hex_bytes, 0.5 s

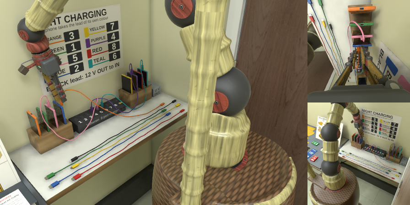R -361 505 900, 13 98 15, -72 -1 69, 15. Base. Camera 695, 0 51 86, 100 0 0

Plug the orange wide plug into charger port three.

52887889D7C77B3823F0A800800800
